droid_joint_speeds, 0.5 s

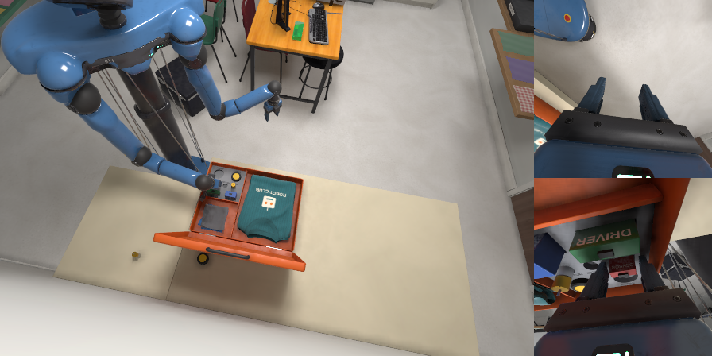R joints -35 7 82 25 -93 -99, 339 81 42, -29 30 -91, -71 -71 -1, 54. L joints 72 3 110 0 -113 -72, 192 562 151, 0 0 -100, 0 100 0, 60. Torso joints 779. Base. Camera 961 -76 1377, -33 28 -90, 56 82 5

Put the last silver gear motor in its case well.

[0.01, 0.00, 0.03, 0.00, -0.03, 0.01, 0.49, 0.00, 0.00, 0.00, 0.00, 0.00, 0.00, 0.36, 0.000, 0.000, 0.000, 0.000]
